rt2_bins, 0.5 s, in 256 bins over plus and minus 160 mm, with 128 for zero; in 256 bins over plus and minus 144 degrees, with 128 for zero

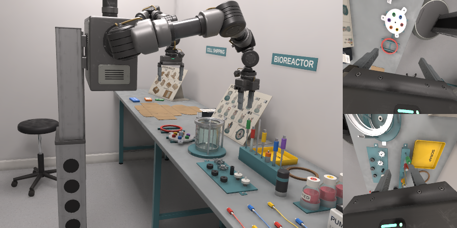R 621 -154 262, 0 0 -100, 95 32 0, 51. L 399 254 324, 0 0 -100, -99 -10 0, 110. Base. Camera -116 -1385 552, 30 92 -24, 95 -30 5

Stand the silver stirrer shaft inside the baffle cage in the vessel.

0 146 79 122 128 128 128 192 128 128 128 128 128 128 0 128 128 128
